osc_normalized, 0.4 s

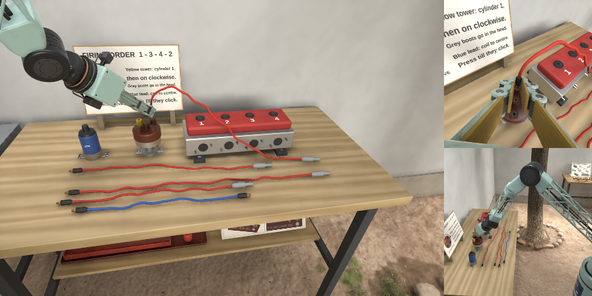R 958 -413 162, 52 -52 -68, -71 -71 0, 14. Base. Camera 149 -496 569, 80 -17 -58, -19 -98 3

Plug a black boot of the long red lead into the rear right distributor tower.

[-0.002, -0.003, -0.088, 0.000, 0.000, 0.000, 1.00, 0.000, 0.000, 0.000]
